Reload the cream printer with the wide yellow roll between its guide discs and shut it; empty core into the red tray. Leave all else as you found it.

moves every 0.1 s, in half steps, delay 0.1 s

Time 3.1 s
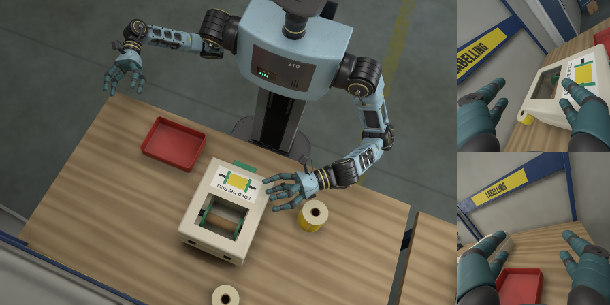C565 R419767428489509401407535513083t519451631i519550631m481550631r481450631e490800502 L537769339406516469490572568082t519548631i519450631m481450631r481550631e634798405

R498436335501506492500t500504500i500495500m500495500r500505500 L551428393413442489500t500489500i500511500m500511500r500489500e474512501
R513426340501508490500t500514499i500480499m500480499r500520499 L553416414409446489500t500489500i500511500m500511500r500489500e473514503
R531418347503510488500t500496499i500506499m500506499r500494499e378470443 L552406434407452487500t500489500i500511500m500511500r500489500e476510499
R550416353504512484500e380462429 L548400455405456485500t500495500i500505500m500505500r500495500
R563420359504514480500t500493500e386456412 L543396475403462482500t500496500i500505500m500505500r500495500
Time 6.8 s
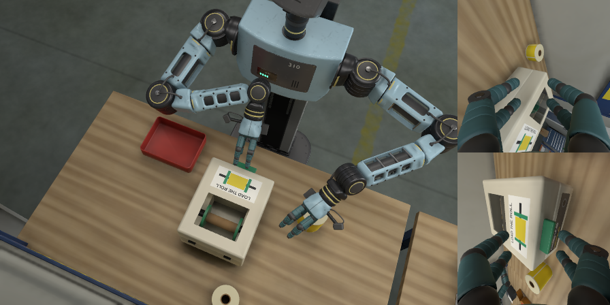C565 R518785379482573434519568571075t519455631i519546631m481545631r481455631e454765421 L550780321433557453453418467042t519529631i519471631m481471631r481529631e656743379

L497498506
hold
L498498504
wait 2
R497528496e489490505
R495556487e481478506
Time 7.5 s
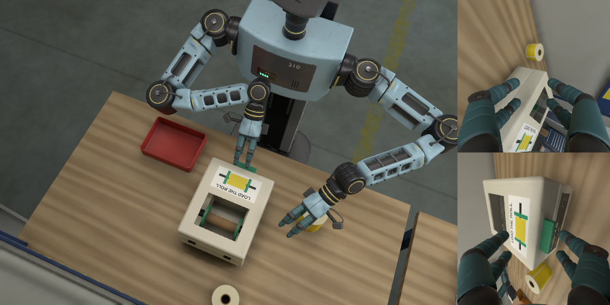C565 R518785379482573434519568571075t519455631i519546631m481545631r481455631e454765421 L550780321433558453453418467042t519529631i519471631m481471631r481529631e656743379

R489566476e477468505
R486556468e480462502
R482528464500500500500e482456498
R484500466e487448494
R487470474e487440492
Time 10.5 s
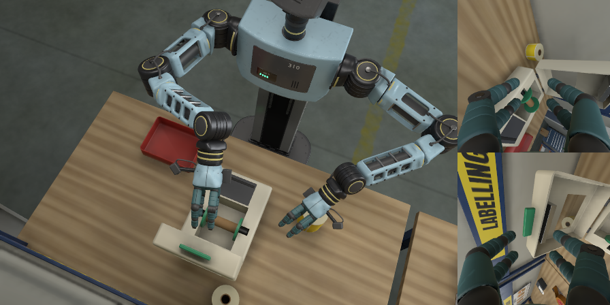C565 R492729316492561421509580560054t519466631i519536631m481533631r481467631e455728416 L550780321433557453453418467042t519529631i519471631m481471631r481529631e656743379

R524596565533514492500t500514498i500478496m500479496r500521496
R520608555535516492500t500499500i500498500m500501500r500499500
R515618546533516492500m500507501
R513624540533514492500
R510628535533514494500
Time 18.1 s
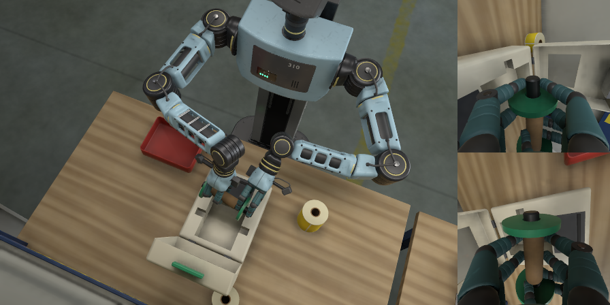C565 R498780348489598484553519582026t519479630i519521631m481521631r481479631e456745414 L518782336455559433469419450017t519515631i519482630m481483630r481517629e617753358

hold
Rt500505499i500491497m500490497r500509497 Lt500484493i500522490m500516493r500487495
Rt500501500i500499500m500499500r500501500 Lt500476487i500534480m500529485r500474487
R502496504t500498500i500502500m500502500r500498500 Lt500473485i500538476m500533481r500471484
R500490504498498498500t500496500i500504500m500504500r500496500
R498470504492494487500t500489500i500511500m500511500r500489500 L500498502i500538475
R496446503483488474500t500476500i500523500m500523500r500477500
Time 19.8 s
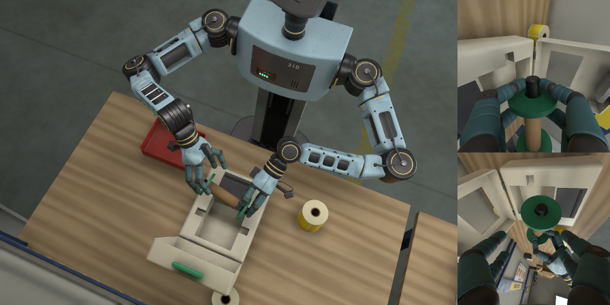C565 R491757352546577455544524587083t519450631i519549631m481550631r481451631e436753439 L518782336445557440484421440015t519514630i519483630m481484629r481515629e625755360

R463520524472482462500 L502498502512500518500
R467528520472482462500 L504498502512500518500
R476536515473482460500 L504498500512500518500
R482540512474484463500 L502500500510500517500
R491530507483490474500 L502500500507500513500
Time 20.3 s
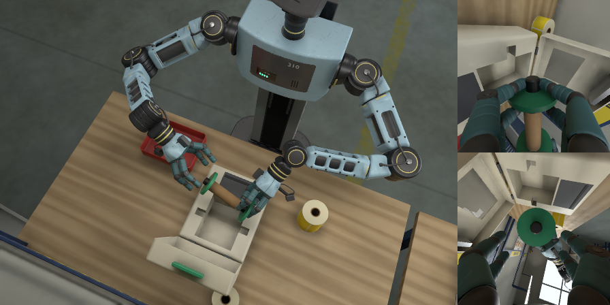C565 R485760356568554451540529587083t519450631i519549631m481550631r481451631e433762452 L518782336438555444492425434015t519514630i519483630m481484629r481515629e628757362

R496518503490494487500
L502498502502500504500
hold
hold
hold
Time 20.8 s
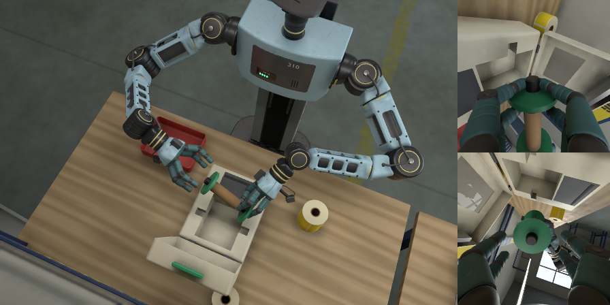C565 R484764356576542450539531586083t519450631i519549631m481550631r481451631e434767456 L518782335435553446497427432015t519514630i519483630m481484629r481515629e630758363

R502498502
hold
R506496503
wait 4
R516504488502496498500
R529508475504494498500t500505500i500494500m500495500r500505500 Lt500475486i500539474r500473485
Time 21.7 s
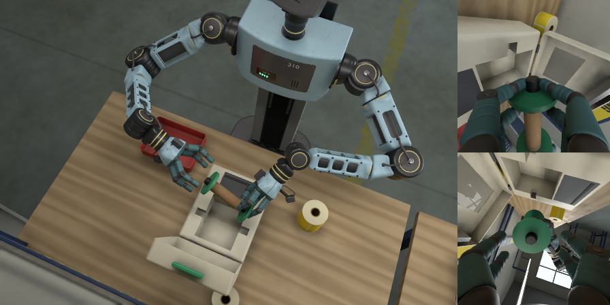C565 R484764356576542450539531587083t519450631i519549631m481550631r481451631e434767456 L518782335435553446497427432015t519514630i519483630m481484629r481515629e630758363

R538514470504494498500
R537516474502496500500t500505500m500495500r500505500
R528510485t500505500i500495500m500495500r500505500
Rt500505500i500495500m500495500r500505500
Rt500505500i500495500m500495500r500505500
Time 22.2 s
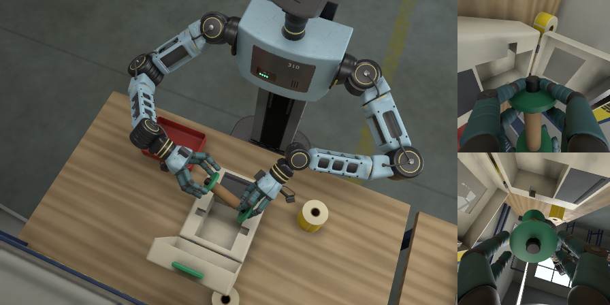C565 R491767351578542454536529588070t519457631i519543631m481544631r481457631e437769449 L518782335435553446497427432015t519514630i519483630m481484629r481515629e630758363

R502500502t500499500i500499500m500495500r500505500
Rt500499500m500499500r500501500
Rt500507500i500489500m500491500r500509500
Rt500515499i500479498m500481498r500519498
R500498504t500520498i500472496m500473496r500528496 L504500502
R489492511m500474495 L508502499
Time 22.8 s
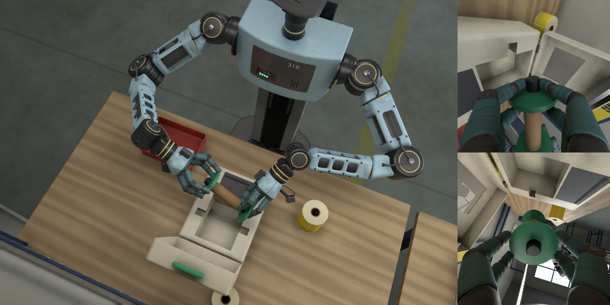C565 R491767351578542454536529588065t519460631i519541631m481539631r481461631e437769449 L518782335435553446497427432015t519514630i519483630m481484629r481515629e630758363

R474484519i500472495 L517504492498502500500
R458478529498500500500r500525495 L524500485495508495500
R447476536494498499500 L533494478489516491500e535474510
R446490544484494498500 L537490474486524486500e541460511
R450510546472490497500 L540486473482528484500e541458513
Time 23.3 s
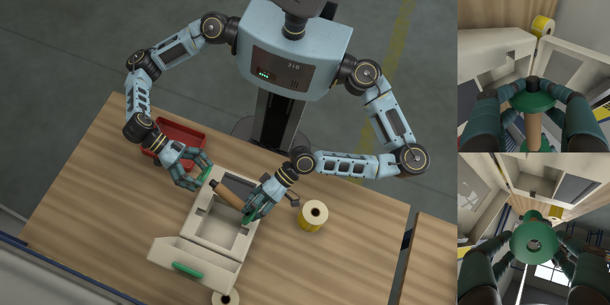C565 R483763357578541453536532588065t519460631i519541631m481539631r481461631e434767455 L522782332433553448489424436015t519514630i519483630m481484629r481515629e636754365

R460526546466486496500 L542486471480530481500e539460515
R467532542462486495500 L544484471480530481500e540468519
R471536541460486495500 L546484469480530481500e534468518
R471540541458484495500 L544486471482530482500
R471544543458484495500 L533490480487522488500i501539473r501473486
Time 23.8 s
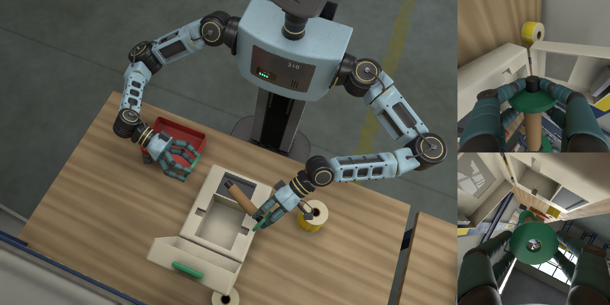C565 R476769364583527452530551581065t519460631i519541631m481539631r481461631e435771464 L530780327431556454468419450015t519514630i519483630m481484629r481515629e642748368

R469544543457484493500 L517492490
R469544543457484493500 L506496499496504498500
R469544543456484495500
R471544543456484495500
R473542541458484495500
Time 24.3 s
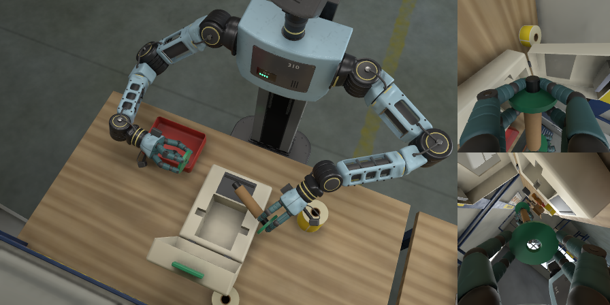C565 R469777373589509456525572564065t519460631i519541631m481539631r481461631e439779471 L533779324430556457461419457015t519514630i519483630m481484629r481515629e645746369

R482528530468488496500
R492516517
hold
hold
R502498502
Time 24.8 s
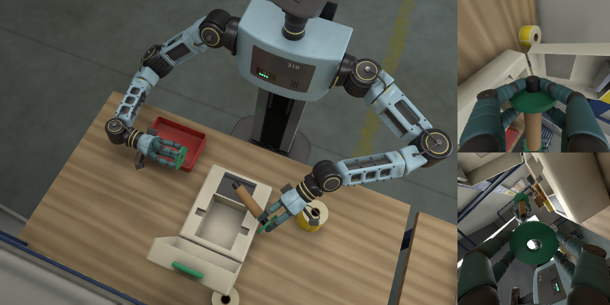C565 R466782377592500461523582553065t519460631i519541631m481539631r481461631e442784471 L533779324430557457461419457015t519514630i519483630m481484629r481515629e645746369

hold
Le496510500
Le498534504
Le493552505
Le491570509
Le486578512
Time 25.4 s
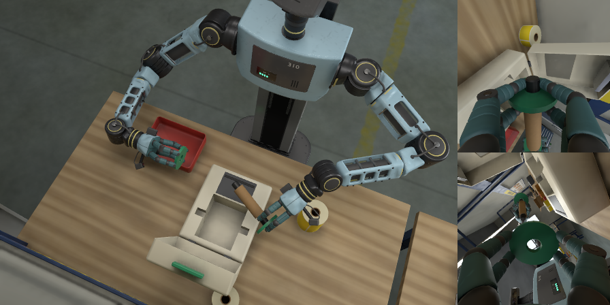C565 R466782377592500461523582553065t519460631i519541631m481539631r481461631e443783471 L533778325430557457461419457015t519514630i519483630m481484629r481515629e645752370

Le482584516
Le476590519
Lt499475486i501539472m501531482r501474486e467596524
Le456602529
L502498500e443608535
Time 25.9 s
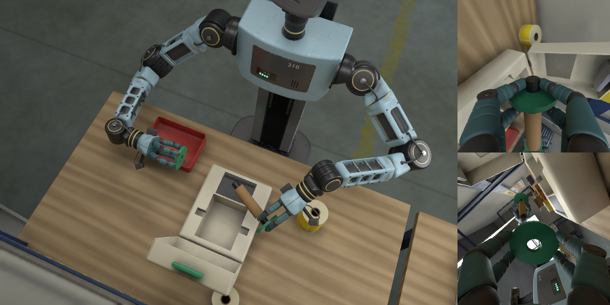C565 R466782377592500461523582553065t519460631i519541631m481539631r481461631e442783471 L533778325430557457461419457015t518514630i519483630m481484629r481515629e641766373

Le428610542
Le414608548
Le418588545
L502500500
hold
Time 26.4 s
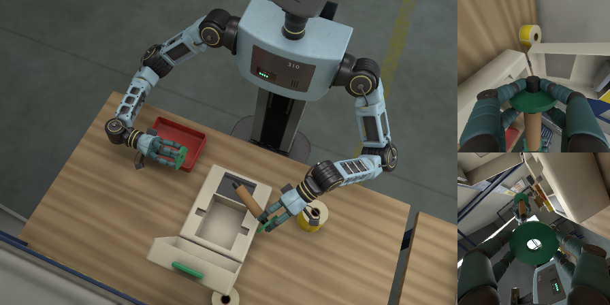C565 R466782377592500461523582553065t519460631i519541631m481539631r481461631e443783471 L533779325429557457461419457015t518514630i519483630m481484629r481515629e628788381

hold
hold
hold
L479490542496514498500
L456484581491530495500
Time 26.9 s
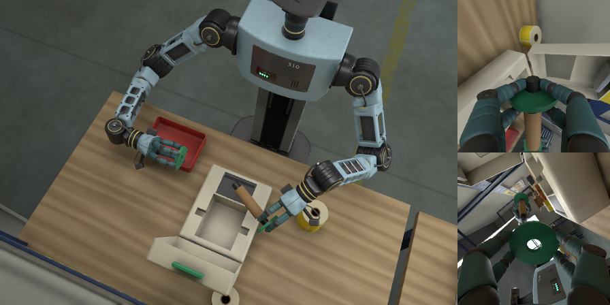C565 R466782377592500461523582553065t519460631i519541631m481539631r481461631e443783471 L533779324430557457461419457015t518514630i519483630m481484629r481515629e625790383

Ri501472495m501474495r501525495 L436480611487542492500
Ri501472495m501474495r501525495 L429480618485548492500e467502486
Ri501472495m501474495r501525495 L422484611485550494500
Ri501472495m501474495r501525495 L417490603483550494500
Ri501472495m501474495r501525495 L409496588482550496500
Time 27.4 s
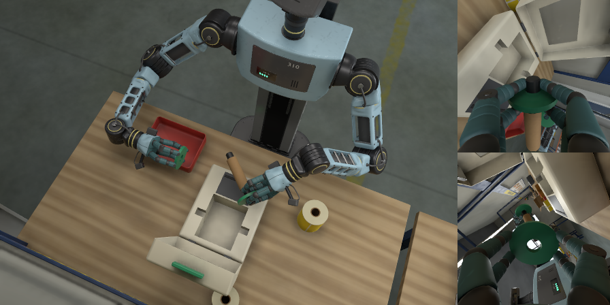C565 R466782377592500461523582553065t519460631i519541631m481539631r481461631e443783471 L519775346422557473447418478015t518514630i519483629m481484629r481515629e620791381

Ri501472495m501474495r501525495 L401506573482550496500
Ri501472495m501474495r501525495 L391516553482548498500
Ri501472495m501474495r501525495 L383526538482548498500
Ri502472495m502474495r502525495 L378530528482548500500e409484485
Ri502472495m502474495r502525495 L381532520482546502500
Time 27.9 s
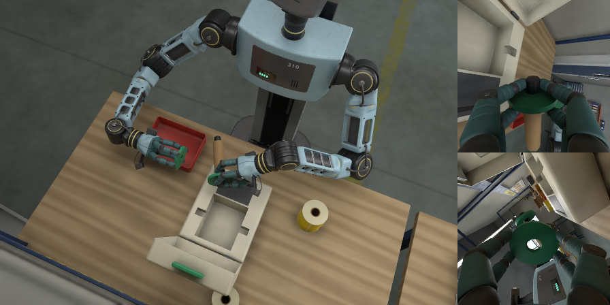C565 R466782377592500461523582553065t519460631i519541631m481539631r481461631e442783471 L495779359418558495442419511015t518514630i519483629m481484629r481515629e603788376

Ri502472495m502474495r502525495 L416524514486534502500
Ri502472495m502474495r502525495 L455512509
Ri502472495m502474495r502525495
R504498502500500500500i502472495m502474495r502525495
Ri502472495m502474495r502525495
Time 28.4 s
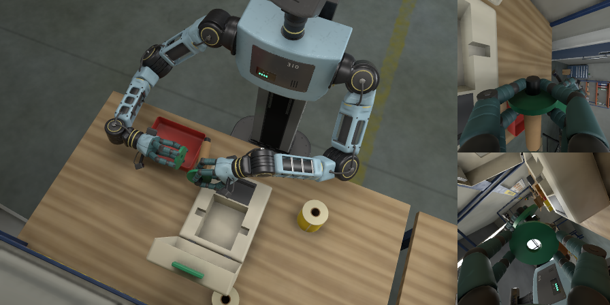C565 R466782377592500461523582553065t519460631i519541631m481539631r481461631e443783471 L484782361418557504446420525015t518514630i519483629m481484629r481515629e595786375

Ri502472495m502474495r502525495
Ri502472495m502474495r502525495
Ri502472495m502474495r502525495
R502498498i502472495m502474495r502525495 L504498500
Ri502472495m502474495r502525495 Lt500474486r500474487
Ri502472495m502474495r502525495
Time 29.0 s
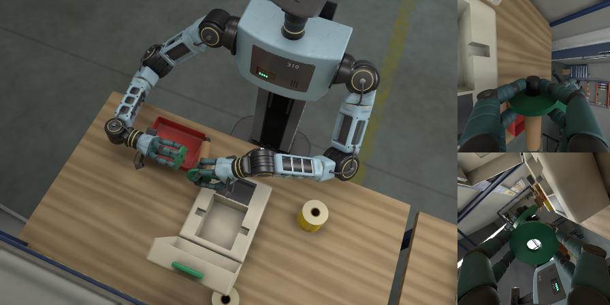C565 R465782377592500461523582553065t519460631i519541631m481539631r481461631e443783471 L483782361418557504446420524015t518514630i519483629m481484629r481515629e595786375

Ri502472495m502474495r502525495
Ri502472495m502474495r502525495
Ri502472495m502474495r502525495
Ri502472495m502474495r502525495
Ri502472495m502474495r502525495 B500496500
Ri502472495m502474495r502525495 B500485500
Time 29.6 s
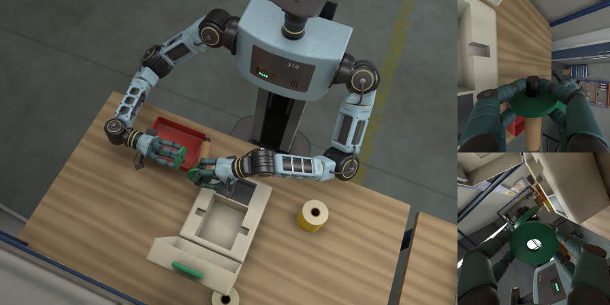C565 R465782377592500461523582553065t519460631i519541631m481539631r481461631e443783471 L483782361418557504446420524015t518514630i519483629m481484629r481516629e595786375

Ri502472495m502474495r502525495 B500471500
Ri502472495m502474495r502525495 B499460500
R491502507i502472495m502474495r502525495 B499455500
Ri502472495m502474495r502525495 B500458500
Ri502472495m502474495r502525495 B500468500
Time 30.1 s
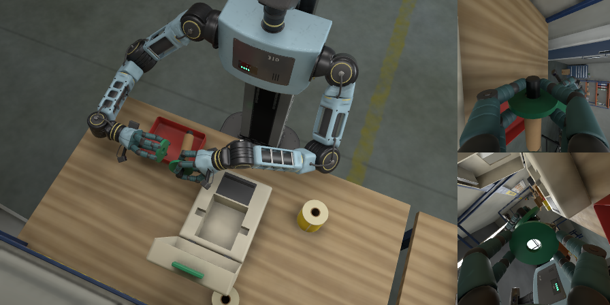C565 R446782386592499461523582553065t519460631i519541631m481539631r481461631e424783479 L464782369418557504445420525015t518514630i519483629m481484629r481516629e576786383

Ri502472495m502474495r502525495 B500483500
Ri502472495m502474495r502525495
Ri502472495m502474495r502525495
Ri502472495m502474495r502525495
Ri502472495m502474495r502525495
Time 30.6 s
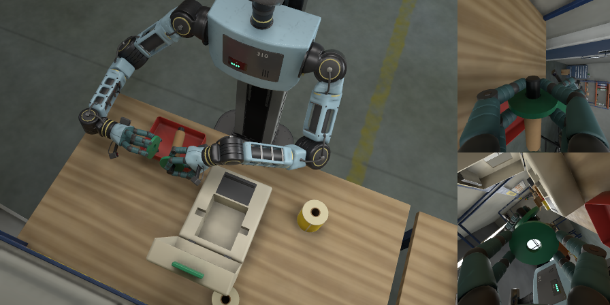C565 R444782386592500461523582553065t519460631i519541631m481539631r481461631e420783480 L462782370418556504446419524015t518514630i519483629m481484629r481516629e573786384

Ri502472495m502474495r502525495
Ri502472495m502474495r502525495
Ri502472495m502474495r502525495 L504498500
Ri503472495m503474495r503525495
Ri503472495m503474495r503525495
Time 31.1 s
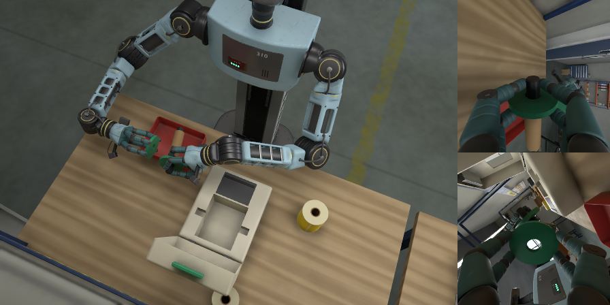C565 R443782387592500461523582553065t519460631i519541631m481539631r481461631e420783480 L461782370418557504446420524015t518514630i519483629m481484629r481516629e572786384

Ri503472495m503474495r503525495
Ri503472495m503474495r503525495
Ri503472495m503474495r503525495
Ri503472495m503474495r503525495
Ri503472495m503474495r503525495 L502526502
Ri503472495m503474495r503525495 L502572502
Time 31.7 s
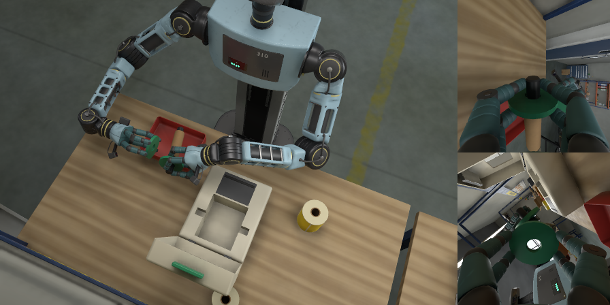C565 R443782387592500461523582553065t519460631i519541631m481539631r481461631e420783480 L461782370418557504446420524015t518514630i519483629m481484629r481516629e572786384

Ri503472495m503474495r503525495 L501594506492500501500
Ri503472495m503474495r503525495 L503586512482500502500
Ri503472495m503474495r503525495 L506556519469500504500
Ri503472495m503474495r503525495 L505526525463500506500
Ri503472495m503474495r503525495 L507506527457500507500
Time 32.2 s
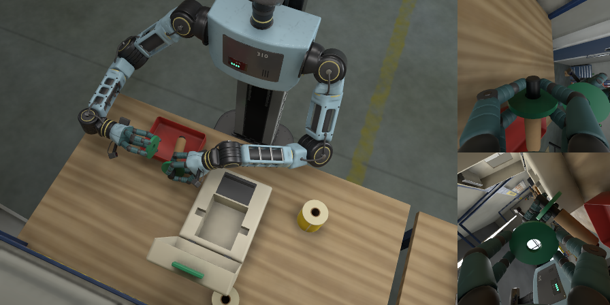C565 R443782387592500461523582553065t519460631i519541631m481539631r481461631e420783480 L461797372417556498447422533015t518514630i519483629m481484629r481516629e577791389

Ri503472495m503474495r503525495 L507492529455500507500
Ri503472495m503474495r503525495 L507484529453500506500
Ri503472495m503474495r503525495 L506482531451500506500
Ri503472495m503474495r503525495 L505484525459500505500
Ri503472495m503474495r503525495
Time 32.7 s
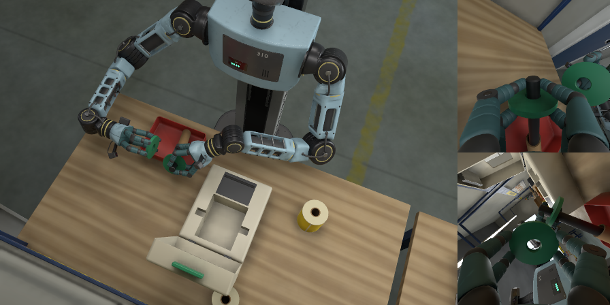C565 R443782387592500461523582553065t519460631i519541631m481539631r481461631e420783480 L462796377415548480450435557015t518514630i519483629m481484629r481516629e580794393

Ri503472495m503474495r503525495 L503496508490500503500
Ri503472495m503474495r503525495
Ri503472495m503474495r503525495 Li500539472m500529483
Ri503472495m503474495r503525495
Ri503472495m503474495r503525495 L502496498
Rt499517498i503472495m503474495r503525495 L500470482492502501500
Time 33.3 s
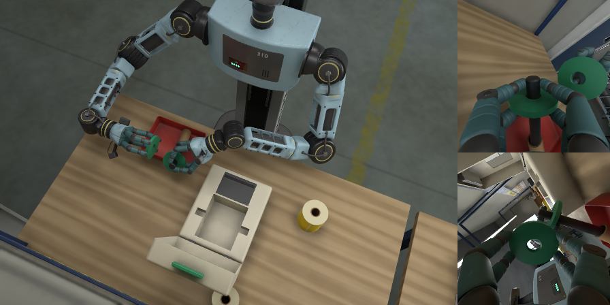C565 R443782387592500461523582553065t519460631i519541631m481539631r481461631e420783480 L462795378414546477451438561015t519514630i519483630m481485629r481516629e581795394

Ri503472495m503474495r503525495 L497440461486502502500
Ri503472495m503474495r503525495 L494414447484502502500
Ri503472495m503474495r503525495 L495400445484500502500
Ri503472495m503474495r503525495 L497384457486500502500e465456457
Ri503472495m503474495r503525495 L499378472
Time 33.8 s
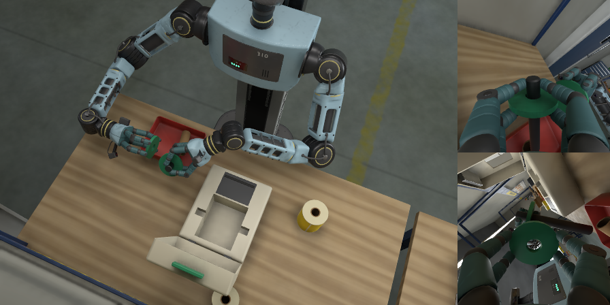C565 R443782387592500461523582553065t519460631i519541631m481539631r481461631e420783480 L460781370414543474452444567015t518514630i519484629m481485629r481516629e578790388

Ri503472495m503474495r503525495 L501404488
Ri503472495m503474495r503525495 L502444496
Ri503472495m503474495r503525495 L502478500
Ri503472495m503474495r503525495
Ri503472495m503474495r503525495
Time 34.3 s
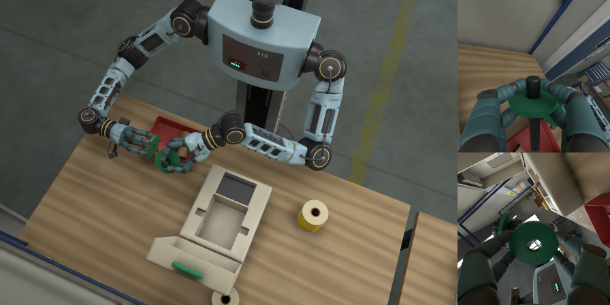C565 R443782387592500461523582553065t519460631i519541631m481539631r481461631e420783480 L460767367413542473452445569015t518514630i519484629m481485629r481516629e573784382

Ri503472495m504474495r503525495
Ri503472495m504474495r504525495 B500504500
Ri504472495m504474495r504525495 B501515500
Ri504472495m504474495r504525495 B501531501
Ri504472495m504474495r504525495 B502544502
Ri504472495m504474495r504525495 B502549502
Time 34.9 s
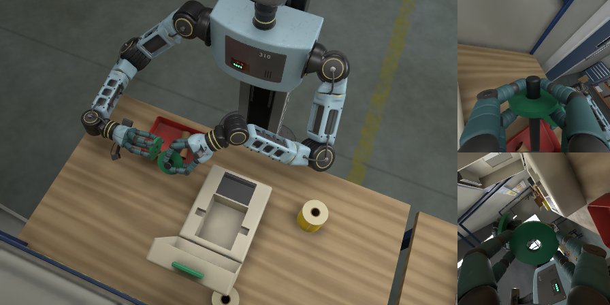C565 R447783385592499461523582553065t519460631i519541631m481539631r481461631e426783477 L464767365414542473452446569015t518514630i519484629m481485629r481516629e579784380

Ri504472495m504474495r504525495 B502545501
Ri504472495m504474495r504525495 B501534501
Ri504472495m504474495r504525495 B501517501
Ri504472495m504474495r504525495
Ri504472495m504474495r504525495
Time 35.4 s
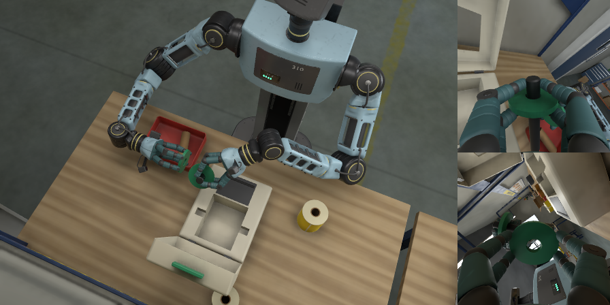C565 R469782374592500461522582553065t519460631i519541631m481539631r481461631e444783468 L486767355413541472452445568015t518514630i519484629m481485629r481516629e598784371

Ri504472495m504474495r504525495
Ri504472495m504474495r504525495
Ri504472495m504474495r504525495
Ri504472495m504474495r504525495
Ri504472495m504474495r504525495 L502498502
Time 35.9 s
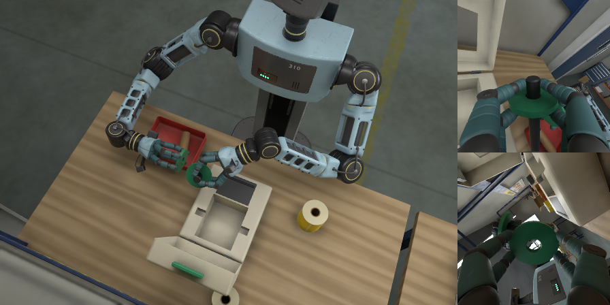C565 R467782375592500461523582553065t519460631i519541631m481539631r481461631e443783469 L484767356413542472452445568015t518514630i519484629m481485629r481516629e597784372

Ri504472495m504474495r504525495
Ri504472495m504474495r504525495
Ri504472495m504474495r504525495
Ri504472495m504474495r504525495
Ri504472495m504474495r504525495
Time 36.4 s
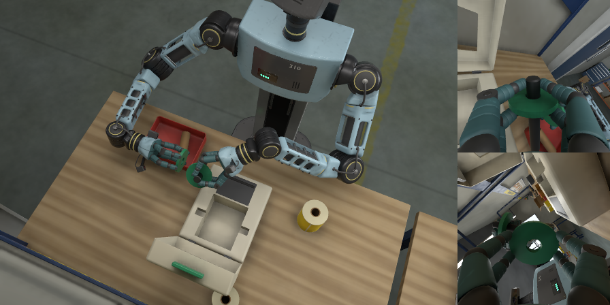C565 R467782375592500461523582553065t519460631i519541631m481539631r481461631e444783468 L484767356413542472452445568015t518514630i519484629m481485629r481516629e597784371

Ri504472495m504474495r504525495 L504496498
Ri504472495m504474495r504525495 L533480476496500502500
Ri504472495m504474495r504525495 L571456442492500501500
Ri504472495m504474495r504525495 L607440418486502502500
Ri504472495m504474495r504525495 L628436409483502504500
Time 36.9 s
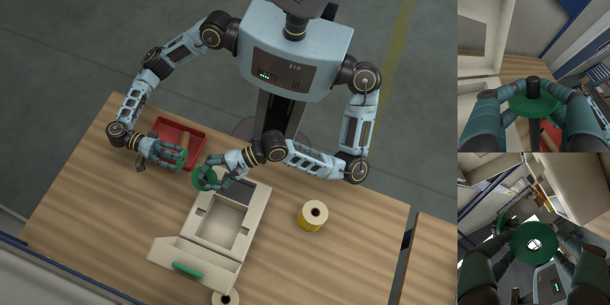C565 R467782375592499461523582553065t519460631i519541631m481539631r481461631e444783468 L490763350413541471452447570015t518514630i519484629m481485629r481516629e601783370

Ri504472495m504474495r504525495 L641446418479502506500
Rt498517498i504472495m504474495r504525495 L651460434475502505500
Ri504472495m504474495r504525495 L659476449471504505500e660474541
Rt499517498i504472495m504474495r504525495 L664486459467504506500
Ri504472495m504474495r504525495 L667492468463504506500
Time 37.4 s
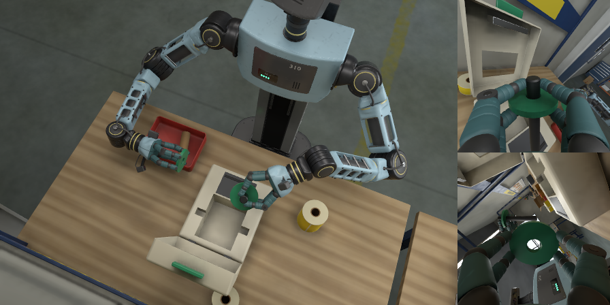C565 R467782375592500461523582553065t518460631i519541631m481539631r481461631e444783469 L520754335411533467455457578014t518514630i519484629m481485629r481516629e628776370

Ri504472495m504474495r504525495 L664496473459504507500
Ri504472495m504474495r504525495 L643500487463504506500
Ri504472495m504474495r504525495 L611504499467504506500e608408592
Ri504472495m504474495r504525495 L586506506473504505500t500474486i500539471m500529484e556482583
Ri504472495m504474495r504525495 L581512512473504505500e515570594
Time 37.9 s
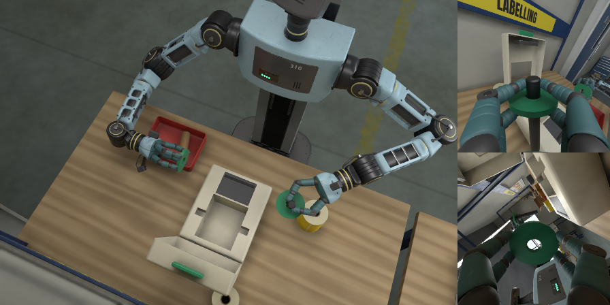C565 R467782375592500461522582553065t518460631i519541631m481539631r481461631e444783468 L549754331409519463459476588014t518514630i519484629m481485629r481516629e661760389

Ri504472495m504474495r504525495 L602522520471502505500e484632629
Ri504472495m504474495r504525495 L629534536465502506500e460650662
Ri504472495m504474495r504525495 L647544552463502506500
Ri504472495m504474495r504525495 L640544559463502506500
Ri504472495m504474495r504525495 L599532544473502505500
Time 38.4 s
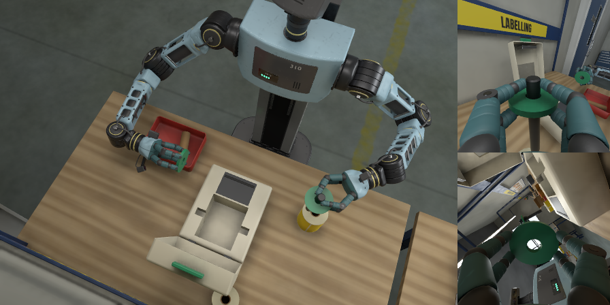C565 R467782375592500461522582553065t518460631i519541631m481539631r481461631e444783468 L575760338408506463462497593014t519514630i519484629m481485629r481516629e656786423

Ri504472495m504474495r504525495 L551518524
Ri504472495m504474495r504525495
Ri504472495m504474495r504525495 L506504503
Ri504472495m504474495r504525495
Ri504472495m504474495r504525495
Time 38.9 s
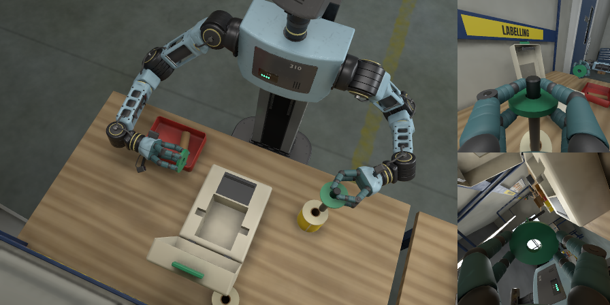C565 R467782375592500461523582553065t518460631i519541631m481539631r481461631e444783468 L581762341407503463463502593014t519514630i519484629m481485629r481516629e652789429

Ri504472495m504474495r504525495
Ri504472495m504474495r504525495
Ri504472495m504474495r504525495
Ri504472495m504474495r504525495 L492502499500496500500
Ri504472495m504474495r504525495 L474508495498492500500
Ri504472495m504474495r504525495 L468518494498488500500
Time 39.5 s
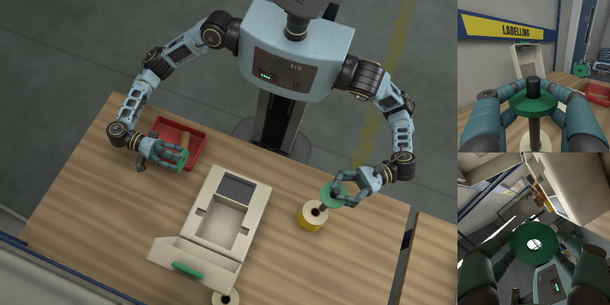C565 R467782375592500461523582553065t518460631i519541631m481539631r481461631e444783468 L580763341408503461461503592014t519514630i519484629m481485629r481516629e652789430

Ri504472495m504474495r504525495 L474526497500486500500
Ri504472495m504474495r504525495 L488536501500486500500
Ri504472495m504474495r504525495 L498546504500486500500
Ri504472495m504474495r504525495 L502570504500486500500
Ri504472495m504474495r504525495 L502600504500486498500
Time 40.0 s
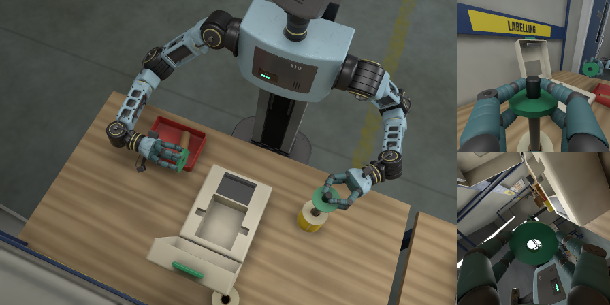C565 R467782375592500461523582553065t518460631i519541631m481539631r481461631e444783468 L576769340412502453453503588014t519514630i519484629m481485629r481516629e650791434

Ri504472495m504474495r504525495 L500618502500484498500
Ri504472495m504474495r504525495 L500620504500486498500
Ri504472495m504474495r504525495 L501596492510486499500
Ri504472495m504474495r504525495 L503556474524490501500
Ri504472495m504474495r504525495 L507524455538490503500e547484447
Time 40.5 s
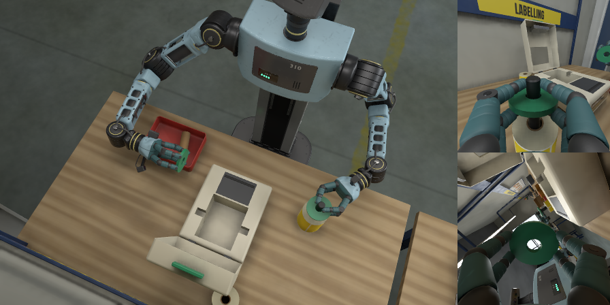C565 R467782375592500461523582553065t518460631i519541631m481539631r481461631e444783468 L576791339417504444444501583014t519514630i519484629m481485629r481516629e640795444

Ri504472495m504474495r504525495 L509508443546492504500e565474425
Ri504472495m504474495r504525495 L511506439550492504500e567468415
Ri504472495m504474495r504525495 L509508441550492504500e557468414
Ri504472495m504474495r504525495 L509510443550492504500e546468415
Ri504472495m504474495r504525495 L509514445550492504500e538468418
